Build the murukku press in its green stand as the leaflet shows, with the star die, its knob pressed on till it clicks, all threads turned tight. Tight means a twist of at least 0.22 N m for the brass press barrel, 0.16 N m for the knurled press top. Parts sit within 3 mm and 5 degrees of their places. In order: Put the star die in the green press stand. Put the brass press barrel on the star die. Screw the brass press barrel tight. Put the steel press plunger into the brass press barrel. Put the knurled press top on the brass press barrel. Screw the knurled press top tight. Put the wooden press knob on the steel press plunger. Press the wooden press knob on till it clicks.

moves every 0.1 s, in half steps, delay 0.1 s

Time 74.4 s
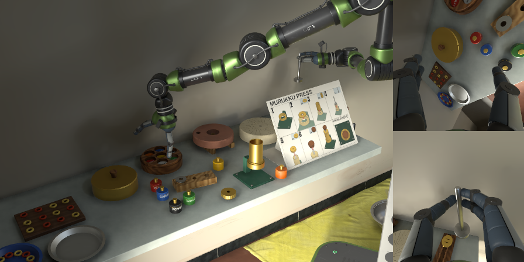C527 R622684813429513570570500571005t500489644i512511647m488511646e679668702 L450706636459588524577548457126t500575645i512426647m488426647e541618622

R504450501
hold
R502496502
hold
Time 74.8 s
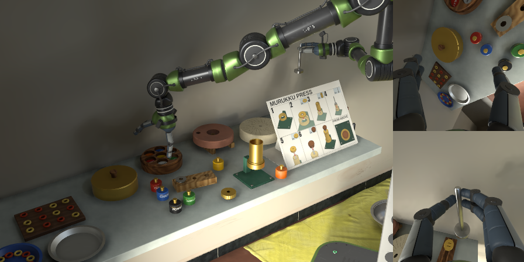C527 R622678813429513570570500571005t500489644i512511647m488511646e679668701 L450706636459588524577548457126t500575645i512426647m488426647e541618622

hold
B500502501
B499509504
Rt500518491 B497520509
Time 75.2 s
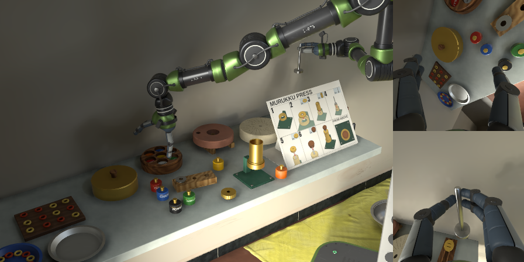C527 R621678813429512569570500572005t500489644i512511647m488512646e678668700 L450705634458588523577548457126t500575645i512426647m488426647e541618620

R501498496500500500500 B495531514
B493540519
R501498492 B492547523
B491553525
